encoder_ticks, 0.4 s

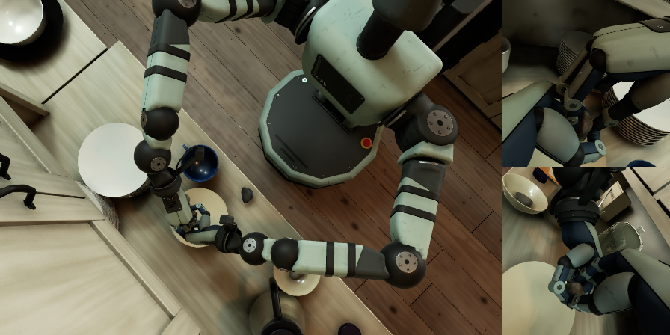R joints 126 21 58 79 28 -32 -68, 579 -15 149, 2 11 -99, 47 87 10, 13, tips 11 27 106, 20 54 106, 6 53 106, -8 34 56. L joints 105 35 73 92 16 -9 2, 582 -29 126, -19 -89 -42, -98 12 18, 9, tips 13 -24 90, 15 -53 91, 6 -39 54, -9 -36 48. Torso joints 577. Camera 475 94 1048, -8 -10 -99, -73 68 -1
3483,2289,2710,2951,2361,1678,1271,13,11,27,106,20,54,106,6,53,106,-8,34,56,3239,2441,2877,3091,2230,1945,2066,9,13,-24,90,15,-53,91,6,-39,54,-9,-36,48,577

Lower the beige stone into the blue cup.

3482,2289,2711,2952,2360,1681,1272,0,13,41,101,20,50,104,5,48,104,-8,34,51,3241,2440,2878,3092,2232,1947,2068,8,15,-25,89,15,-51,90,6,-38,54,-9,-36,48,577
